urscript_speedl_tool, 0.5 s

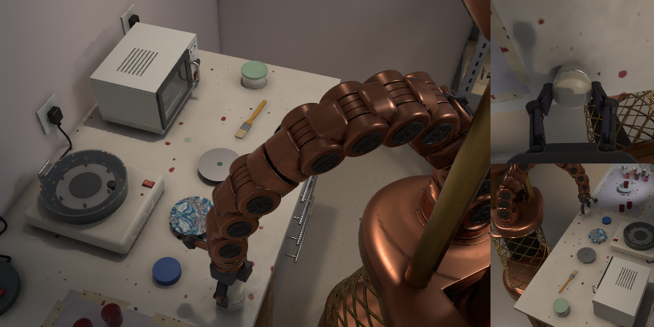R -47 1040 546, 0 100 0, 47 0 88, 61. Camera 1090, -1 75 66, 100 1 0

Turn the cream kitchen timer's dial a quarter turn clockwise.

speedl(in_tool([0.000, 0.000, 0.000, 0.01, 0.01, 1.91]), a=5)
rq_move(117)
